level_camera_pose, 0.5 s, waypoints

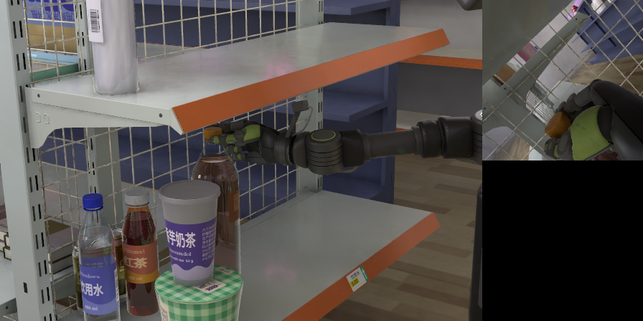R -58 385 1443, -98 1 -18, -18 0 98, 31, tips 16 26 113, 25 74 114, 6 72 114, -12 46 64, -26 44 58. Camera 1233, -1 29 96, 100 2 0
R485596611402501482482500598031t500500500i500500500m500500500r500500500l500500500

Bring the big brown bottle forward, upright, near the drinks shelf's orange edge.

R486596611402501482482500598010t504532487i498480497m499482494r500500497l501500497
